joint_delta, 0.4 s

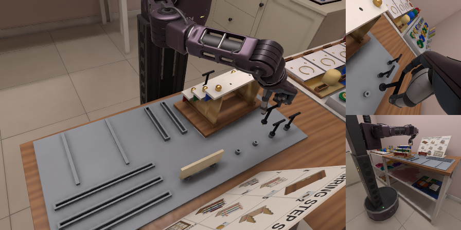R joints 92 26 -86 55 119 -69 -69, 622 -74 969, 17 2 -98, 0 100 2, 31, tips 13 10 104, 12 69 105, 5 37 54, -8 34 49, -18 34 43. Torso joints 600. Base. Camera 865 -581 1399, -57 40 -72, 51 86 8

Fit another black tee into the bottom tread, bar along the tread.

R597572490685520485632485t501516498i501485498m500501499r500501499l500501500 T498 B500500500
